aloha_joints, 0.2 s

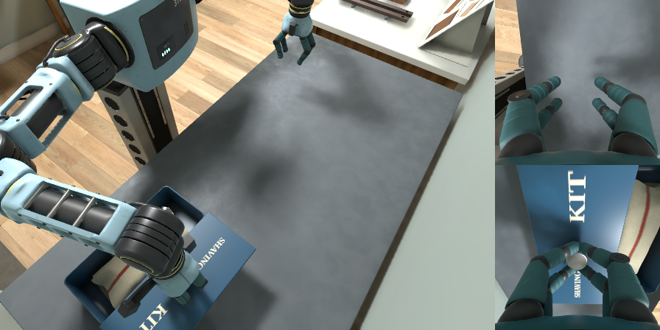R joints 112 83 -108 90 -88 94 19, 439 -500 126, 1 -1 -100, -98 21 -1, 0, tips 20 -4 128, 19 8 129, -19 9 129, -19 -10 130. L joints 97 66 -89 125 -83 94 58, 385 226 131, 0 0 -100, 100 -3 0, 47, tips 18 32 131, 19 -31 131, -19 -32 131, -19 32 131. Torso joints 660. Base. Camera 603 -568 718, -23 51 -83, 90 43 1
[1.699, 1.150, -1.558, 2.190, -1.452, 1.648, 1.012, 0.42, 0.018, 0.032, 0.131, 0.019, -0.031, 0.131, -0.019, -0.032, 0.131, -0.019, 0.032, 0.131, 1.957, 1.441, -1.879, 1.562, -1.533, 1.636, 0.328, 0.00, 0.020, -0.004, 0.128, 0.019, 0.008, 0.129, -0.019, 0.009, 0.129, -0.019, -0.010, 0.130, 0.660, 0.000, 0.000, 0.000]

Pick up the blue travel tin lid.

[1.698, 1.149, -1.558, 2.189, -1.453, 1.648, 1.011, 0.42, 0.018, 0.031, 0.131, 0.019, -0.032, 0.131, -0.019, -0.031, 0.131, -0.019, 0.031, 0.131, 1.976, 1.666, -1.832, 1.846, -1.569, 1.721, 0.397, 0.00, 0.019, 0.009, 0.121, 0.019, -0.014, 0.116, -0.019, -0.014, 0.117, -0.019, 0.014, 0.116, 0.660, 0.000, 0.000, 0.000]
